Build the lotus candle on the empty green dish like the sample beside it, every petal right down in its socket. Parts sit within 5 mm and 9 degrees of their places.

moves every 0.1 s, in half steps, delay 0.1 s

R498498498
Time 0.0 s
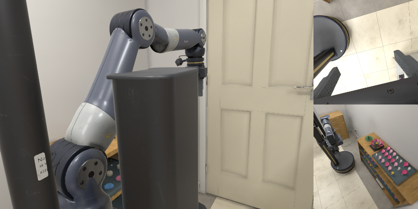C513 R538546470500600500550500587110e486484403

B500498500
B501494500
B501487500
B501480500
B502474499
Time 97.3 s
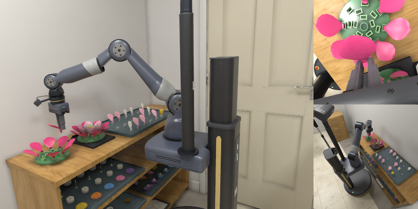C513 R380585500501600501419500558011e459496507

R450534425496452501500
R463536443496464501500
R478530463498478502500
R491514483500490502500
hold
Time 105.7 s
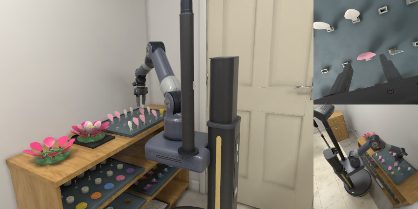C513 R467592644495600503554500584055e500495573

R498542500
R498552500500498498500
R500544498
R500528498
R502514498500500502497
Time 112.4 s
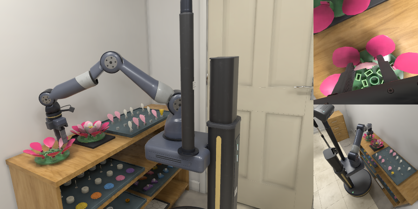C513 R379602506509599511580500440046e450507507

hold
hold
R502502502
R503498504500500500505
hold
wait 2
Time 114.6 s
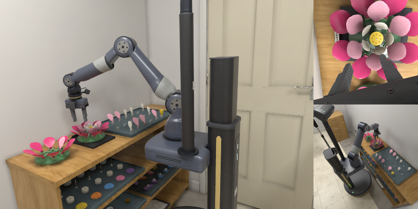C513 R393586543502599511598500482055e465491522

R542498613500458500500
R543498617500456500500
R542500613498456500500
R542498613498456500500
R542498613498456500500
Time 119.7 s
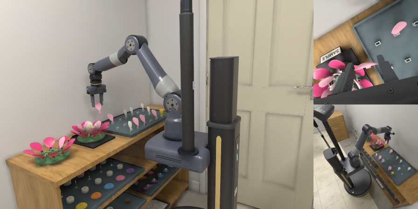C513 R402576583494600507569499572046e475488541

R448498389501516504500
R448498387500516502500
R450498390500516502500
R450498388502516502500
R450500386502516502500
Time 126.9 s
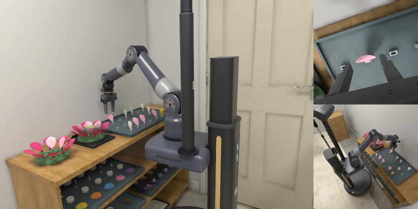C513 R415596613496600503553500585055e474500561

R502528500
R502512500500500500497
R502504500500500500496
hold
R502498500502500500497
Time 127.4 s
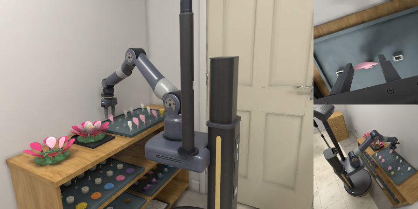C513 R415603613496600503552500585051e472503562

hold
R502498498500500500497
R500496498
R500486498
R502470500
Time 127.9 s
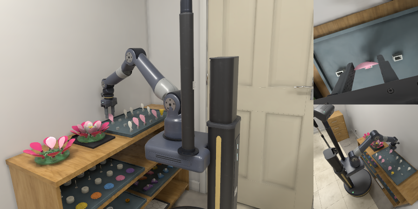C513 R415603613496600503552499585047e472503562

R502446500
R502428498
R496414488
R490410477500498502500
R481428456500496502500
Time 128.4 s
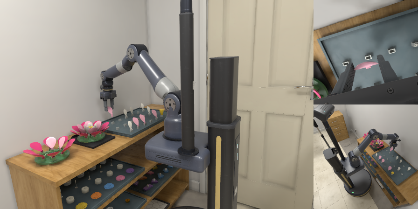C513 R415588612496600503552499585047e475497558

R471452434500494502500
R460476413500490502500
R451488396500488502500
R448496391500488502500
R449498393500488502500
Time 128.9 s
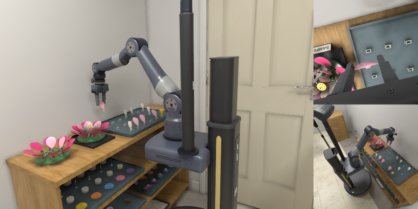C513 R405576593494600504546499589047e475490547

R450498390501488504500
R450498390501488504500
R451498392501488504500
R449500393501488504500
R448498389500488502500
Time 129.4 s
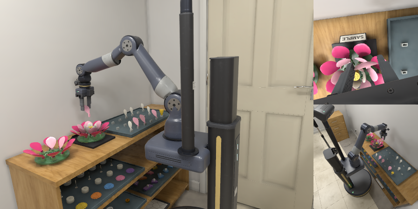C513 R390576563491600504535499594047e470489534

R448498389498488502500
R448498391499488504500
R451500392501488504500
R451498392501488504500
R448498391499488504500
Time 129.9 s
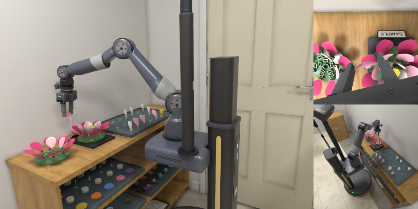C513 R375576533488599504524499597047e462493521

R451502392499488504500
R451508392501488504500
R455516404500488502500
R461522417498490502500
R472524440498492502500
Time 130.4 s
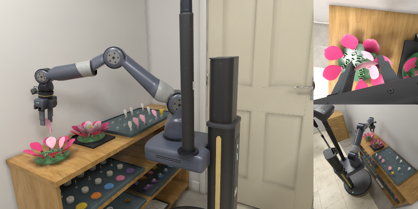C513 R361578504485599503513499599047e452504509

R484518462
R493510481500498502500
hold
hold
hold
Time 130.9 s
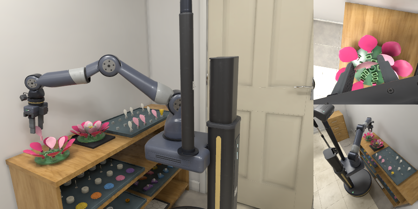C513 R356583495484599502510499600047e448510504

R502526502
R500554500502500498500
R500564500
R502556500502500500500
R504540501
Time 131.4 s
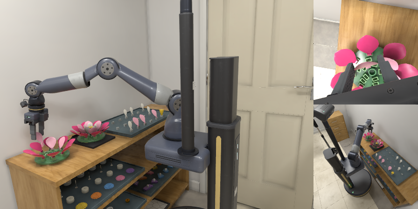C513 R355592494485599503509499600047e446514504

R502522502
R502512502
R502512502
R502514502
R502516502
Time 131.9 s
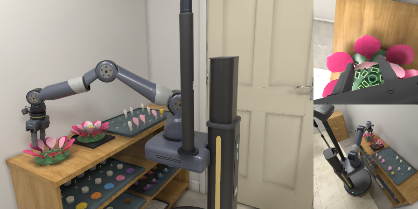C513 R355600495485599503509498600047e444517503

R504516499
R504514499
hold
hold
R504504501
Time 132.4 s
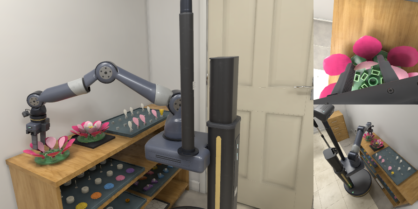C513 R355603495485599503509498600047e444518503

hold
hold
R502500502
R502496502500500500505
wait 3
R502494500
R502480500
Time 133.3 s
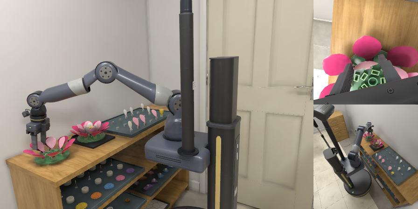C513 R355603495485599503509498600052e444518503

R502464500
R502452502
R505448503
R511450508
R521460519500502500504
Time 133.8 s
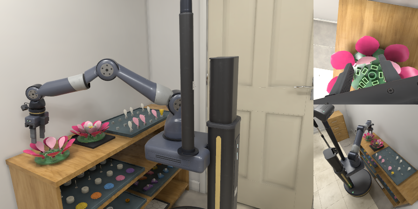C513 R355593495485599503510498600052e446514504

R540470536500504500500
R559482553500506498500
R580488572500508498500
R592494585500510498500
R597496588500512498500
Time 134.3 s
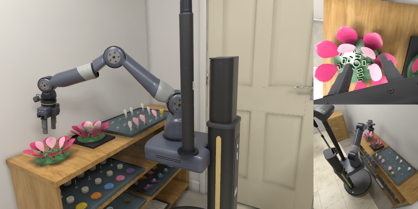C513 R370587509486599504515498599056e459495512

R599498590499512496500
R599498590499512496500
R599498588500512498500
R597498588500512498500
R597500588499512496500
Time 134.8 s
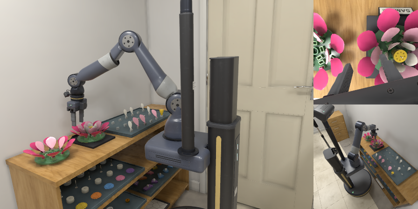C513 R395586530488599504525499597056e473484520

R597500588499512496500
R595498588500510498500
R595498588500510498500
R599498590499512496500
R597500588499512496500
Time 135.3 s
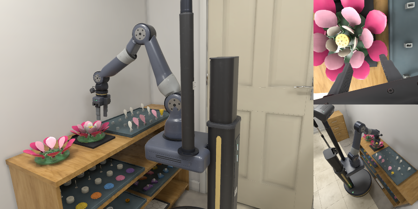C513 R421586554490599504535499594056e489476527

R595500588500512498500
R597500590500512498500
R597498590499512496500
R595502588499510496500
R593506589500510498500
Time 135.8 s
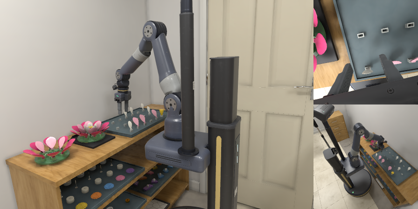C513 R448587578493600504545500589056e501474534

R586512582500512498500
R574518571500510498500
R553520552500506498500
R534516533500504498500
R517508516
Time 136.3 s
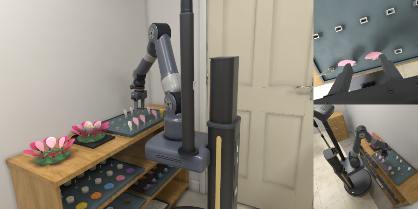C513 R470591598494600503553501585056e506475544

R505502505
hold
hold
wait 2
R500500498
hold
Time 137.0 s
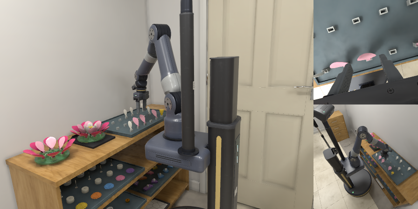C513 R471591600495600503553500585056e506476545

R500500498
hold
R500500500
hold
R500512500
R502532500500498498500
R502546502
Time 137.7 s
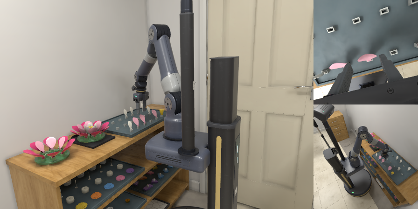C513 R471594600495600503553500585056e506476545

R502548502
R502538500
R502522498
R500508500500500500497
R500502500500500500496
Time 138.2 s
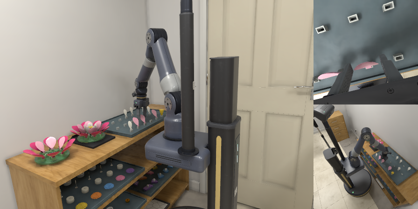C513 R471603600496600502553500585054e502480552

hold
R502498498500500500497
R502498500
R500498500500500500497
R500492500
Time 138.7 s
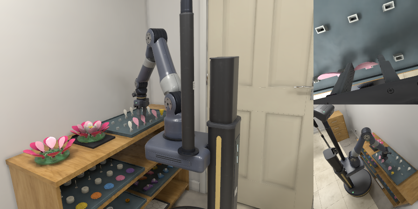C513 R471603600496600502553500585047e502480552

R500480500
R502458500
R502438500
R497420494500498500500
R488410486
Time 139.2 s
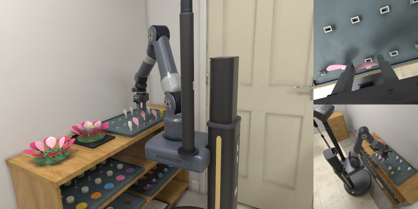C513 R471593600496600503553500585047e505477547

R475416471500492502500
R460442454500484502500
R441466436500478502500
R427484420500472502500
R419494411500468502500
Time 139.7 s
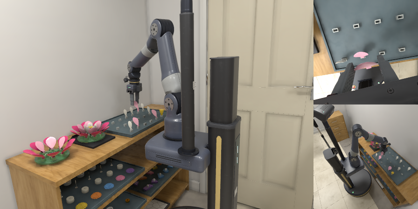C513 R460577588494600503541500591047e509472533

R419500408500466502500
R417500408501466504500
R417500410499468504500
R417500410498468502500
R417502408498466502500
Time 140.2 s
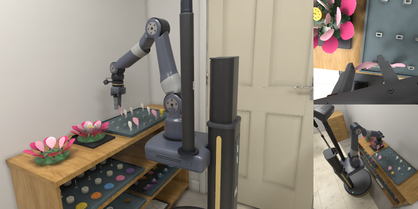C513 R437576563492600501511500599047e504471527

R417500410499466504500
R417500408499466504500
R417500408499466504500
R419500409499468504500
R417500408499466504500
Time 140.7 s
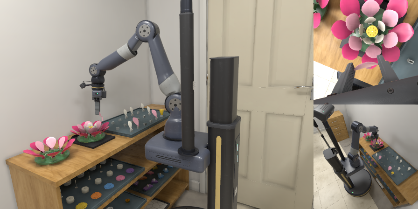C513 R414576538490599498479500598047e492474522

R419500409498466502500
R419500411498468502500
R419500409498468502500
R419498408497466505500
R419498409497466505500
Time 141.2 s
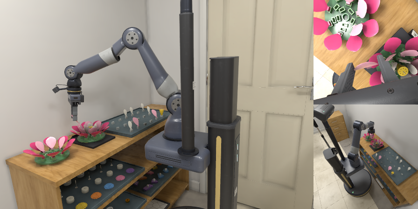C513 R391576513489599494450500586047e476482516

R419500409498466502500
R421506411498468502500
R424512415496468503500
R434520425496470503500
R448524441498476502500
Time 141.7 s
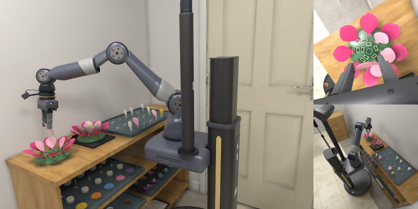C513 R369578489491599489425500567047e458498506

R465522459498484502500
R482514476498490502500
R494504491
R500498500
hold
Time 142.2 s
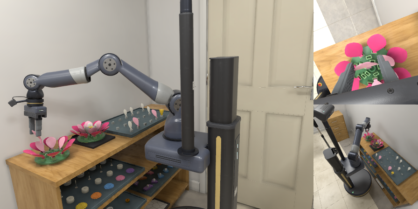C513 R362583481491599487418500558047e449509502

hold
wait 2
R504496501
hold
R504496501
hold
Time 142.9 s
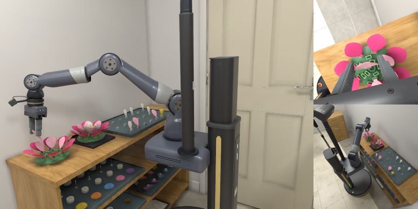C513 R362583481491599487418500558047e449509502

hold
R502526500
R502554500
R504566499
R504558501
R502540502
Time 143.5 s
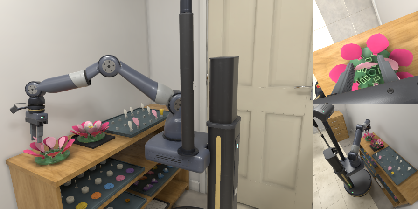C513 R362594481491599487418500558047e447512502

R502520502
R502514500
R502514500
R502514500
R502514502
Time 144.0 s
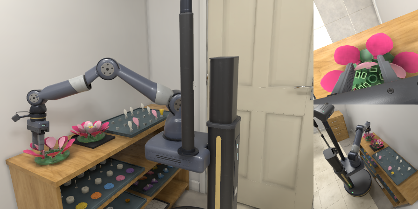C513 R362600481491599487418500558047e446514501

R502516502
R504514501
R504510501
hold
hold
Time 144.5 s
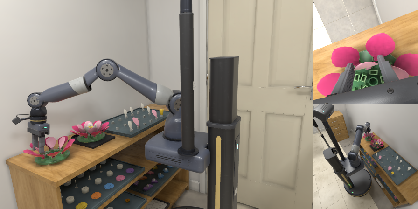C513 R362603481491599487418500558047e446515501

hold
R502500502
R502498502500500500504
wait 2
R502496500
R502494500
R502480500
